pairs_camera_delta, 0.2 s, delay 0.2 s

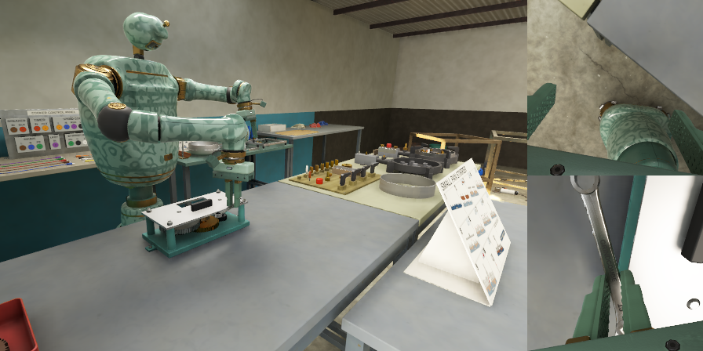R -88 79 849, -3 98 21, -93 -10 36, 13. L -59 -177 1324, 18 96 20, -32 25 -91, 110. Base. Camera 399, 1 -96 -26

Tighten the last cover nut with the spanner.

R: position x=-4 y=-4 z=-30 rotation rx=+0.2 ry=-3.1 rz=-0.3 grip=-12 | L: position x=+0 y=+0 z=+0 | base forward=+0 left=+0 turn_left=+0.0
